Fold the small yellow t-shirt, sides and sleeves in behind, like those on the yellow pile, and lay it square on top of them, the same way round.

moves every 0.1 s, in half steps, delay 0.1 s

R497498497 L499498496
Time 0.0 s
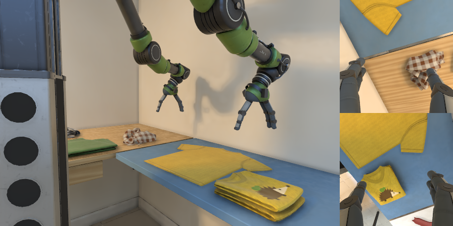C507 R575534447500600500595500530126t500425646i512574647m488574647e528452400 L499534578500600500405500470126t500575645i512426647m488426647e471462510

B504503504
B513510515
B525519529
L502504508 B534526540
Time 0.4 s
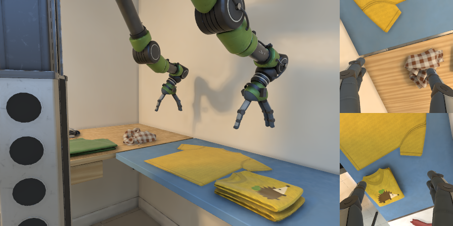C507 R576533453500600500594500533126t500425646i512574647m488574647e530451404 L496533581500600501406500467126t500575645i512426647m488426647e471462513

B538530545
B536530543
B530525535
B520516524
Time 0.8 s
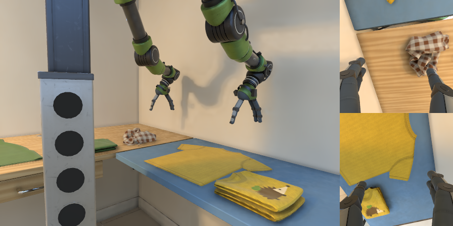C507 R581535490499600499589501545126t500425646i512574647m488574647e540451432 L485535607500600499411499455126t500575645i512426647m488426647e468462533

hold
hold
hold
hold
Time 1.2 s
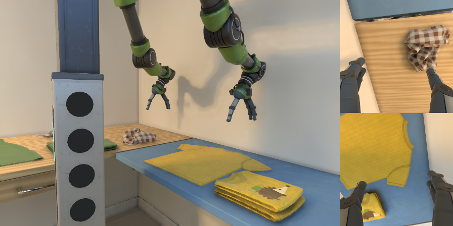C507 R579534495500600499588500547126t500425646i512574647m488574647e541453440 L480533610500600500412500453126t500575645i512426647m488426647e465464537

hold
hold
hold
hold
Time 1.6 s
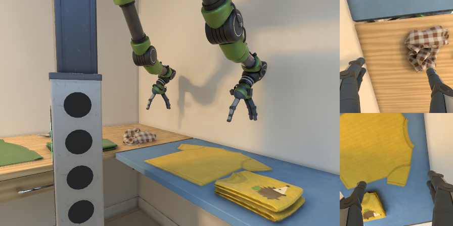C507 R579534496500600499588501547126t500425646i512574647m488574647e542451441 L481534611500600500412500453126t500575645i512426647m488426647e465462539

hold
hold
hold
hold
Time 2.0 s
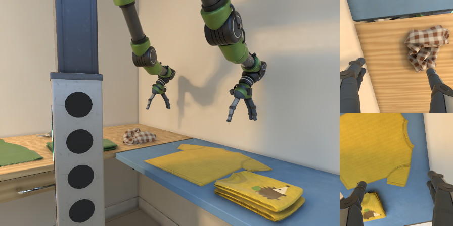C507 R579534495500600500588500547126t500425646i512574647m488574647e541452441 L480534610500600500412500453126t500575645i512426647m488426647e465463538

hold
L500500500
R499502496 L499504498
R498514494e502514501 L498514494e502516501
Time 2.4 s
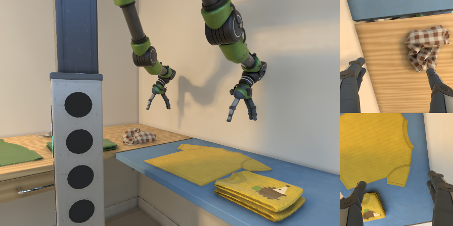C507 R579534496500600499588500547126t500425646i512574647m488574647e542451441 L481534611500600500412500453126t500575645i512426647m488426647e465462539

R498532492e503532503 L498530494e503532503
R498552494e506542507 L498550494e504546505
R499564496e509540510 L499564498e504550507
R499566498e509542510 L499566498e504550507
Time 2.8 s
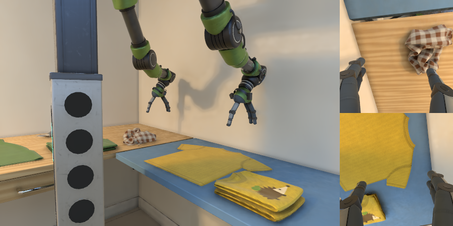C507 R579540495500600499588500547126t500425646i512574647m488574647e542456441 L480540610500600500412500453126t500575645i512426647m488426647e465467539

R498560499e506546507 L499560498e504552505
R498554499e503550503 L499554496e501552504
R497552497e503550503 L499550496e503552503
R498548494e502552501 L499546496e501552504
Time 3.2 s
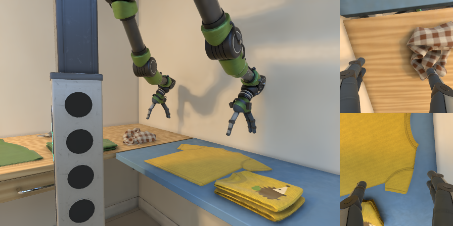C507 R579550496500600499588500547126t500425646i512574647m488574647e542464442 L481550610500600500412500453126t500575645i512426647m488426647e465475539

R499538496e499556498 L499536496e501552502
L499522496
hold
hold
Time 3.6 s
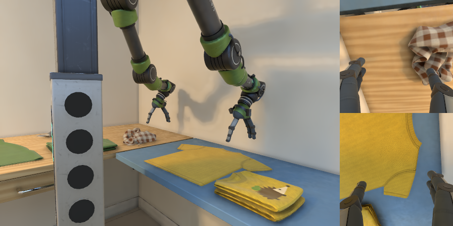C507 R579556496500600499588500547126t500425646i512574647m488574647e542473441 L481556610500600500412500453126t500575645i512426647m488426647e465484539

hold
Rt500501500i500499500m500499500 Lt500499500i500501500m500501500
R495500497499502498500t500509500i500491500m500491500 L501500498502498499500t500491500i500509500m500509500
R492500500t500512500i500488500m500488500 L506500498504496499500t500488500i500512500m500512500
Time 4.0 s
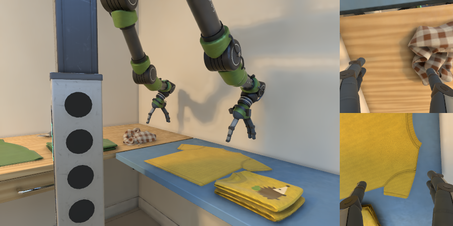C507 R579556496500600499588500547126t500426646i512573647m488573647e542474441 L480556610500600500412500453126t500574646i512427647m488427647e465485538

R487500504500506494500t500511499i500489499m500489499 L510500499507494496500t500489500i500511500m500511500
R481500507500508492500t500510499i500490499m500490499 L514502498511490495500t500489500i500511500m500511500
R476502511501510489500t500511500i500489500m500489500 L518504497514488492500t500489500i500511500m500511500
R471502514501512487500t500512500i500488500m500488500 L524504495516484491500t500489500i500511500m500511500
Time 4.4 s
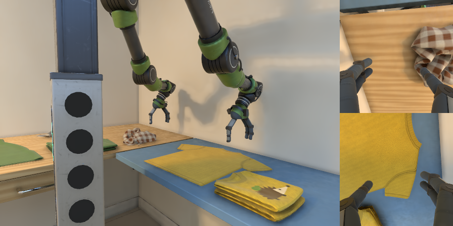C507 R578557497503600499590498544099t500441645i512557646m488557646e540476440 L482557610502600504414504449099t500559646i512442647m488442647e465485538

R464506514500514485500t500512500i500488500m500488500 L527504494518480491500t500489500i500511500m500511500
R459504518501518483500t500512500i500488500m500488500 L534504495520476488500t500489500i500511500m500511500
R451506518501522481500t500512500i500488500m500488500 L537504492521472486500t500489500i500511500m500511500
R443506520503524481500t500512500i500488500m500488500 L541502491522470483500t500489500i500511500m500511500
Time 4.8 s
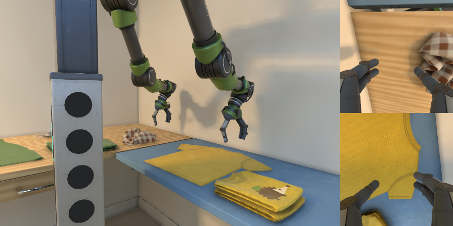C507 R572558500511599498592490537069t500456645i512543647m488543647e534480439 L487558610506599515420514441072t500545646i512456647m488456647e465488534

R438508517503526482500t500512500i500488500m500488500 L542502486522466483500t500489500i500512500m500512500
R434508516505526482500t500512500i500488500m500488500 L543502484522464481500i500507500m500507500
R431508513506528484500t500504500i500497500m500497500 L542502480518462482500t500492498i500506499m500506499
R429508512506528486500t500512497i500490498m500490498 L541502476515462481500t500497500i500503500m500503500
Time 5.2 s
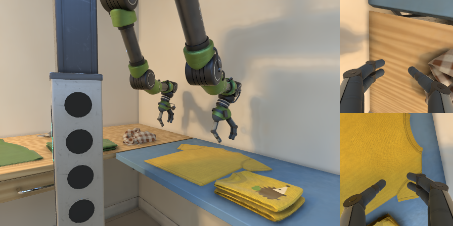C507 R563559503522598498595479523041t500470646i512529647m488529647e525486435 L494559609511595528435528430049t500533646i512467647m488467647e464492528

R427510508507530488500t500502500i500498500m500498500 L539502475514462482500t500493499i500506499m500506499
R426510504507530490500t500510498i500492499m500492499 L537502471511460480500t500485496i500512497m500512497
R423508501507530490500t500498501i500501501m500501501 L536502467509460481500t500497500i500502500m500502500
R422508497508530492500i500501501m500501501 L535504463505458482500t500504501i500498501m500498501
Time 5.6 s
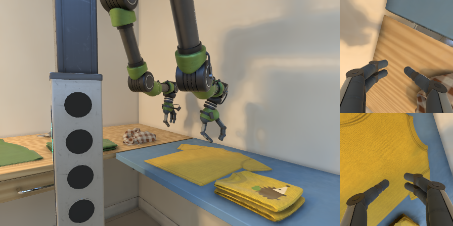C507 R551561505528596497596472506028t500478644i512523646m488523646e517492430 L501559606513592538455540420029t500522643i512476645m488476645e463495522

R420508496509530493500 L534504459503458482500
R419508492509532495500i500501500m500501500 L533506455501458483500
R418508490510532499500 L532506452498458484500
R417508486511532501500 L531510448496458485500
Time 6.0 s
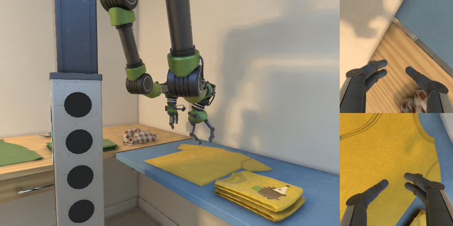C507 R539562505532595496594468488033t500474645i512525647m488525647e510496424 L506560600512590543479544413039t500528645i512473647m488473647e462497516

R415510485511530501500 L530510446492458486500
R414510481509530504500 L529512440490458486500
R413508479510530506500 L528512438488458487500
R412508477510532507500 L525514433484456488500
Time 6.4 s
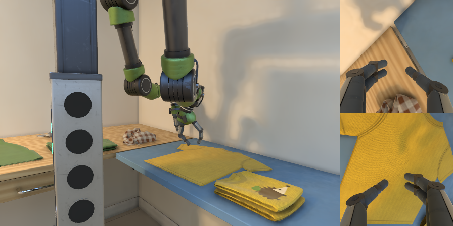C507 R525564502530595495591470471034t500474645i512525647m488525647e504499417 L512562591509590542504542409039t500528645i512472647m488472647e461499511

R411508473511532509500 L524514431482458488500
R411508471510532512500 L525514426480458489500
R412508469510530514500 L524516423479458491500
R412508467510530514500 L523514421475458492500
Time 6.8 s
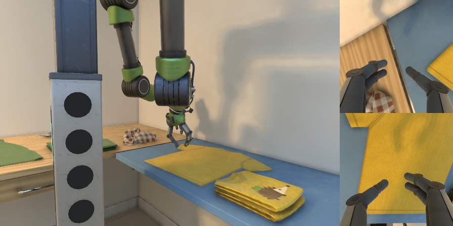C507 R511565498524597496585476453034t500474645i512525647m488525647e500502408 L516565580505594534528532409039t500528645i512472647m488472647e459501506

R411508465509528516500 L520512417473460493500
R413508464509528518500 L518510418472462495500
R419506464507526519500 L517510420472466497500
R426508465507524519500 L516508425474468497500
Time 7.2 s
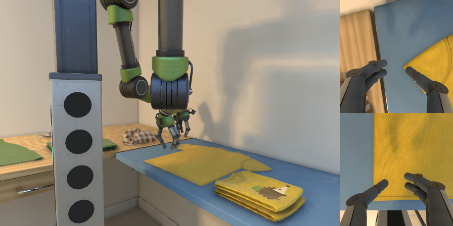C507 R496567493515599497578486439034t500474645i512525647m488525647e498503399 L519567567502598521549517414039t500528645i512472647m488472647e457502502

R435506468505520517500 L514504432477472498500
R442506473504518515500 L512502439479476498500
R454504476504514513500 L508500448481480499500
R461504480503512512500 L507500457484484500500
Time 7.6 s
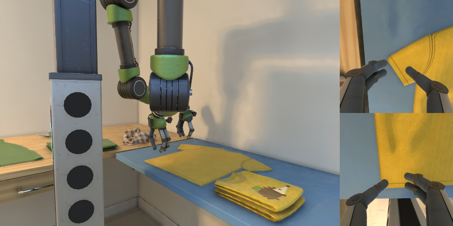C507 R486568489506600499571495430034t500474645i512525647m488525647e497504392 L521568556500600508562506421039t500528645i512472647m488472647e456502499

R470502483503510510500 L505498465487488499500
R478502488 L503500474490490501500
R485500492501504504500
L500500492
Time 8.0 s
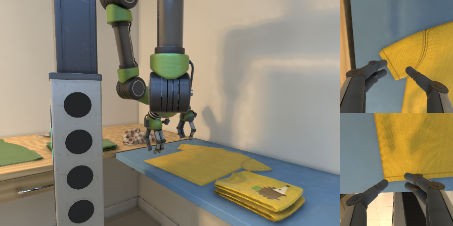C507 R481568486501600500568499427034t500474645i512525647m488525647e497504388 L522568551500600501567501426039t500528645i512472647m488472647e455503497

hold
L499498496
R499500498
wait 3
R499498496 L499496496
hold
hold
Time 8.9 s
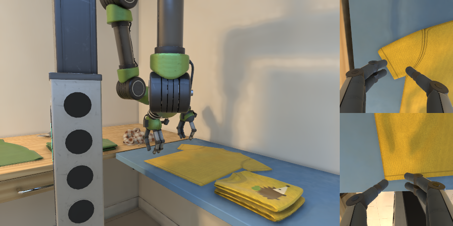C507 R480568486500600500567500426034t500474645i512525647m488525647e497504387 L522568550500600500568500426039t500528645i512472647m488472647e455503497

R499500496
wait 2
R499504498 L498504499
R498508499 L498510499
R498516501 L498518501
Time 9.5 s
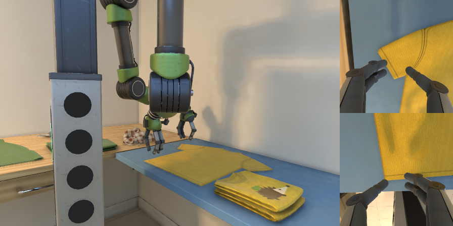C507 R480569486500600500567500426034t500474645i512525647m488525647e497504387 L522569550500600500568500426039t500528645i512472647m488472647e455503497

R498524501 L501522502
R499528502 L501526502
R499530502 L501528504
R498530501 L501530502
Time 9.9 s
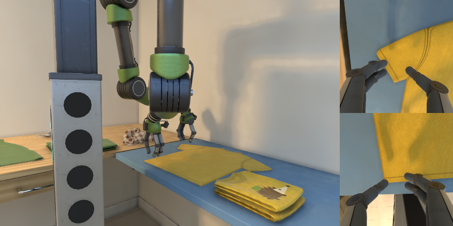C507 R480573486500600500567500426034t500474645i512525647m488525647e497504388 L522572550500600500568500426039t500528645i512472647m488472647e456503498

R498530501 L501528502
R498526501 L501524502
R498520501 L501518502
hold
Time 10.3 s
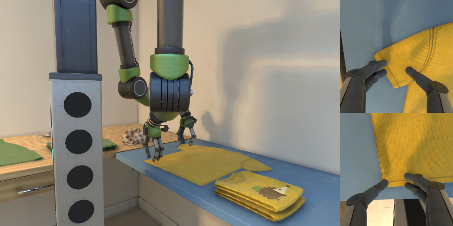C507 R480577487501600500567500426034t500474645i512525647m488525647e497504389 L523577551500600500568500426039t500528645i512472647m488472647e456502499

hold
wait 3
R499502498 L499502496
R499504498
R499504498 L498504499
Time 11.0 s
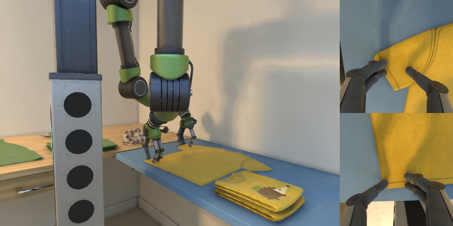C507 R480578487500600500567500426034t500474645i512525647m488525647e497504390 L523578551500600500568500426039t500528645i512472647m488472647e457502500

R499504498 L498504499
R499504498 L499506498
R499506498 L499506498
R499506498 L499506498
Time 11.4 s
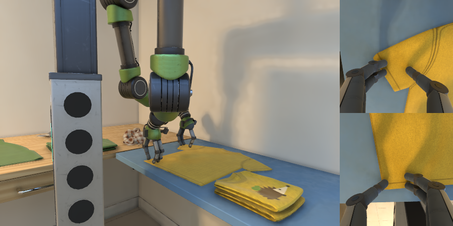C507 R480579487500600500567500426034t500474645i512525647m488525647e497504390 L523579551500600500568500426039t500529645i512472647m488472647e457502500

R499506498
R499506498
hold
Lt500501500
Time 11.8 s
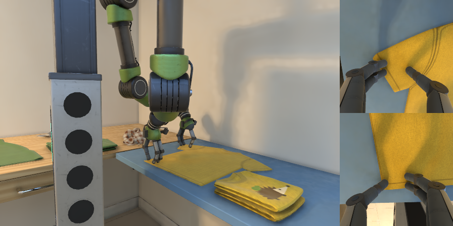C507 R480580487501600500567500426034t500474645i512525646m488525646e497504390 L523579551500600500568500426039t500528645i512472646m488472646e457502500

Lt500501501
Rm500500501 Lm500499501
Lt500501501
hold
Ri500500501 Lt500502500i500499500
Rt500504500i500496500m500495500 L499504498t500495500i500504500m500505500
R501504496 L501504496
R502504493t500504500i500495500 L503502495i500505500m500505500
R504504493t500504500i500495500m500496500 L502504493t500495500i500505500m500505500
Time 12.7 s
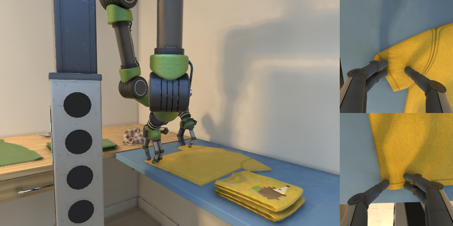C507 R480580487501600500567499426028t500477645i512522646m488522646e497504390 L523579551500600500568500426033t500525646i512475646m488476647e457502500

R504504493t500504500i500496500m500496500 L502504493t500495500m500505500
R504504493t500504500i500496500m500496500 L502502493t500495500i500504500m500505500
R504504493t500504500i500496500m500496500 L502504493t500495500i500504500m500504500
R504504491t500504501i500496501m500497501 L502504493t500495500i500504500m500504500
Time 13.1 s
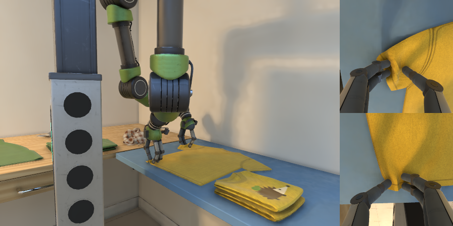C507 R481580486501600500567500426019t500482645i512518646m488517646e497504389 L524579550500600500568500426023t500520645i512480646m488481646e457502500

R504506491t500504501i500496501m500497501 L502504493t500495500i500504500m500504500
R504506491t500505500i500496500m500496500 L502504493t500495500i500504500m500504500
Rt500506500i500495500m500496500 L502504493t500495500i500504500m500504500
R502506493t500506500i500495500m500496500 L504504493t500495500i500504500m500504500
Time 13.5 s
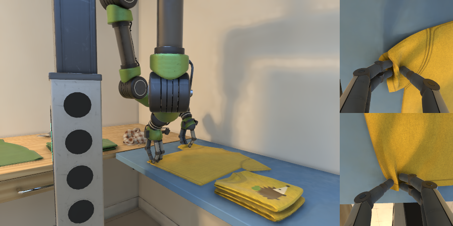C507 R482580485500600500567500426009t500487646i512513646m488513646e497504389 L524579549500600500568500426013t500515645i512484646m488485646e457502499

Rt500505500i500495500m500496501 Lt500495500i500504500m500504500
Rt500506500i500495500m500496501 Lt500495500i500504500m500504500
Rt500506500i500495500m500496500 Lt500496500i500504500m500504500
Rt500504500i500495500m500495500 Lt500496500i500504500m500504500
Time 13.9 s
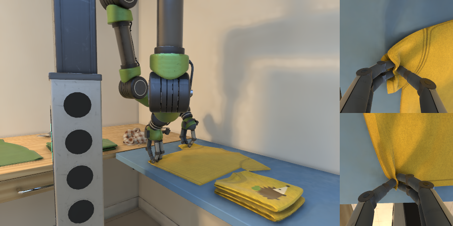C507 R482579485500600501567500426000t500492646i512509647m488509647e497504388 L525579549500600500568500426003t500509645i512489646m488490646e457502499

R498506494t500501499i500494500m500494500 Lt500495500i500504500m500504500
Ri500493499m500493499 Lt500500501i500504500m500504500
R499506496t500509496i500494497m500495497 Lt500501500i500505500m500505500
Rt500520491i500488494m500489494 Li500506500m500506500
Rt500528484i500481489m500482490 Li500506499m500506499
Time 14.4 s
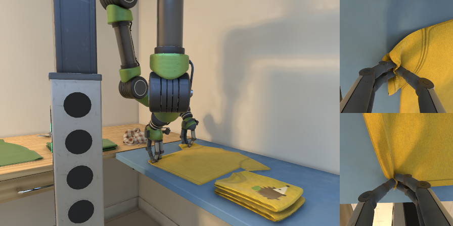C507 R482579485501600500567500426000t500491647i512506648m488506647e497504388 L525579549500600500568500426000t500508646i512491647m488492647e457502499

Rt500529482i500479488m500479489 Li500507499m500501499
Lt500493497i500505498m500505498
Lt500484492i500512494m500512494
Lt500475486i500518490m500520490
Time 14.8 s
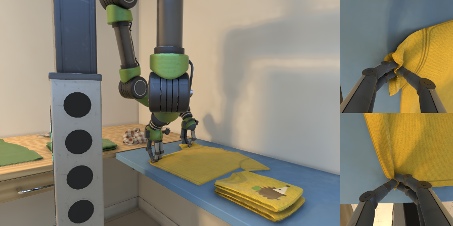C507 R482580485501600500567500426000t500494646i512506647m488507647e497504388 L525579549500600500568500426000t500509646i512495647m488494647e457502499

Lt500473484i500520489m500521489
hold
Lt500474485
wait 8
L499502496
R498502494501500502500 L499498496
R500500494 L501494496502500501500
R500498494503500503500 L500490494503500503500
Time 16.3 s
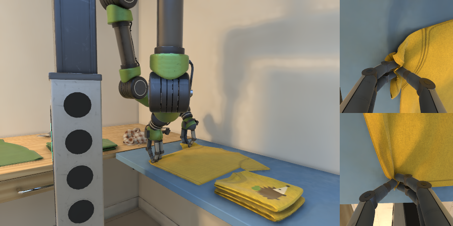C507 R482580485500600500567500426000t500494646i512506647m488507646e497504388 L525579549500600500568500426000t500508645i512495646m488496646e457502499

R500496494503500503500 L502482493505500503500
R500494494505500505500 L504476491505500505500
R502492493505500505500 L507470488505500505500
R502490493508500506500t500527483 L510468485506500507500
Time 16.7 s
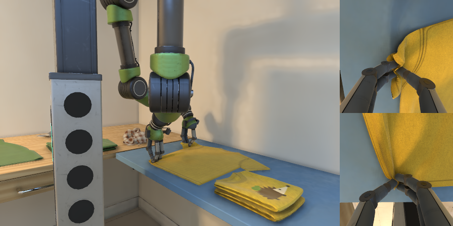C507 R482579485498600502567503426000t500494646i512506647m488507646e497504386 L525577548498600502568503426000t500508645i512495646m488496646e457502498

R504490493508500506500 L514466484508500506500
R504490493508500508500 L515464481508500508500
R506488492508500508500 L519464478508500508500
R506488490508500508500 L520464476508500508500
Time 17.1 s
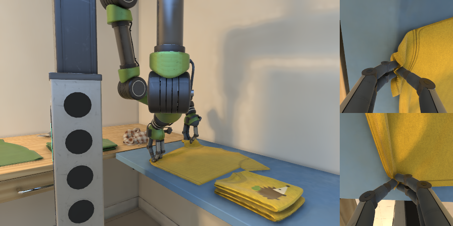C507 R483578484495600506567508426000t500494646i512506647m488506646e497504383 L527572546494600506567508427000t500508645i512495646m488496646e457503496

R507488488508500506500 L522466473508500506500
R507490488508500506500 L523468471508500506500
R507490490508500508500 L524468468508500506500
R509490489508500508500 L526470468508500508500
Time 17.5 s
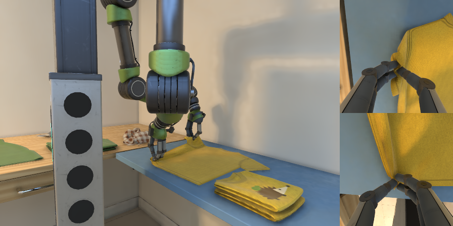C507 R484576483491599511567514427000t500494646i512506646m488506646e497504380 L531567542490599511567514427000t500508645i512495647m488496646e457503495

R509492487508500508500 L530474467508500508500
R509490487508500508500 L530476465508500508500
R509492487508500508500 L531478464508500506500
R511492487508500506500 L531480464508500506500
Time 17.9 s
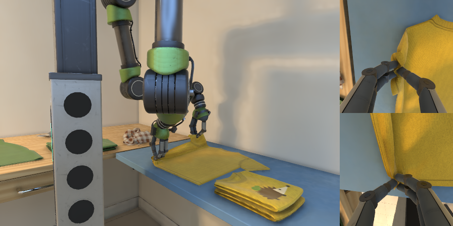C507 R485574481486598515566521428000t500494646i512506646m488506646e496503376 L535563537486598515566521428000t500508645i512495647m488496646e459503494

R511494487508500506500 L531484462508500506500
R511494487508500506500 L531488462508500508500
R508496485508500508500 L531492462508500508500
R509496487508500508500 L533494462508500508500
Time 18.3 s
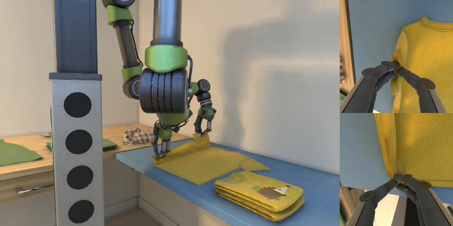C507 R487573479482596520565526429000t500494646i512506646m488506646e495503373 L540560531482596520565527429000t500508645i512495647m488496646e462502494

R509498487508500508500 L533496462508500506500
R511498487508500508500 L531500462508500506500
R510500485508500508500 L529504463508500506500
R509500487508500506500 L530506465508500506500
